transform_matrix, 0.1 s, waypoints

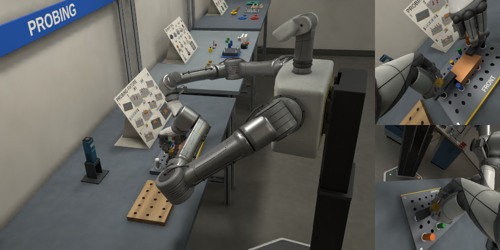R 597 -114 99, 0 0 -100, -75 67 0, 22, tips 15 31 134, 25 69 135, 7 69 135, -11 43 70. L 569 65 98, 0 0 -100, -98 20 0, 20, tips 15 -32 134, 26 -68 135, 7 -67 134, -11 -44 69. Base. Camera -111 1297 1000, 38 -79 -48, -91 -41 -5
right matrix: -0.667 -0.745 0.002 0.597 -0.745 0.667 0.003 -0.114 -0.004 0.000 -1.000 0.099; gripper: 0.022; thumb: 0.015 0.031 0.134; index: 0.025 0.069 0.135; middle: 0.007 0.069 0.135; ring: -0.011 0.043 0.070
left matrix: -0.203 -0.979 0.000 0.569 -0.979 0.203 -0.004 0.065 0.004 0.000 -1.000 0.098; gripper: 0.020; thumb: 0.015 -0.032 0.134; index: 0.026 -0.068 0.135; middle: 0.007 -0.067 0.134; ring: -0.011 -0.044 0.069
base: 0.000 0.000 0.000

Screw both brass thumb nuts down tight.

right matrix: -0.977 -0.213 -0.001 0.596 -0.213 0.977 -0.002 -0.114 0.001 -0.002 -1.000 0.098; gripper: 0.006; thumb: 0.016 0.046 0.130; index: 0.025 0.065 0.133; middle: 0.007 0.064 0.133; ring: -0.011 0.043 0.066
left matrix: -0.741 -0.671 -0.001 0.569 -0.671 0.741 0.002 0.064 -0.001 0.002 -1.000 0.098; gripper: 0.004; thumb: 0.016 -0.045 0.130; index: 0.025 -0.061 0.133; middle: 0.007 -0.063 0.133; ring: -0.011 -0.044 0.065
